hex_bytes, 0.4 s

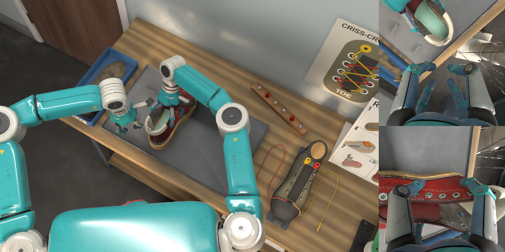R -69 1237 605, -12 93 -36, -95 -21 -21, 93, tips 0 -50 124, 52 0 123, 0 56 124, -62 0 125. L -185 1108 513, 7 100 5, 87 -3 -48, 33, tips 0 23 122, 23 0 123, 0 -23 123, -23 0 123. Base. Camera 1343, 1 91 41, 100 -1 0

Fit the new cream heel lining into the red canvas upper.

7CB7F98768118167F960A8008008008008008008008008008008008005AE4636FD800800800BC9800800800800800800800800800800800800800800800
